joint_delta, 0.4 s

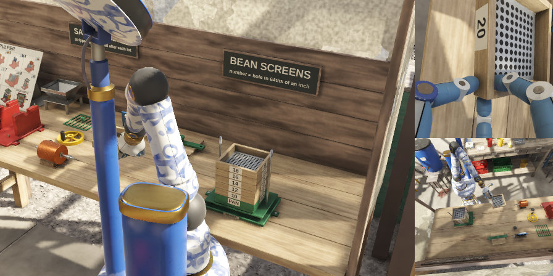R joints -91 13 -52 132 -50 -4 123, 433 316 996, 57 37 -74, 78 -53 33, 14, tips 0 -15 144, 14 7 145, -13 8 144. Torso joints 519. Base. Camera -954 -301 1859, 86 21 -47, 25 -97 3

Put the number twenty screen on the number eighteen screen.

R662285663499602683289486t500512493i479490486m517489488 B500500500
